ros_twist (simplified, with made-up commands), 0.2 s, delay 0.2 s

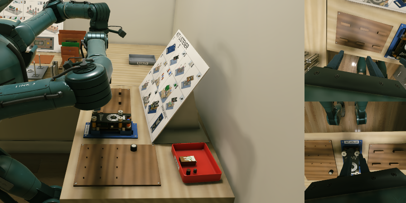R 349 76 87, 0 0 -100, -20 98 0, 22. L 347 285 131, 0 0 -100, -2 -100 0, 68. Base. Camera 409 -849 584, 12 88 -46, 99 -9 7

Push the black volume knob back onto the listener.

right_twist: {linear: {x: 0.104, y: -0.118, z: 0.001}, angular: {x: 0.00, y: 0.01, z: 2.06}}
right_gripper: {position: 0.030}
left_twist: {linear: {x: 0.000, y: 0.000, z: 0.000}, angular: {x: 0.00, y: 0.00, z: 0.00}}
left_gripper: {position: 0.068}
cmd_vel: {linear: {x: 0.000, y: 0.000}, angular: {z: 0.00}}
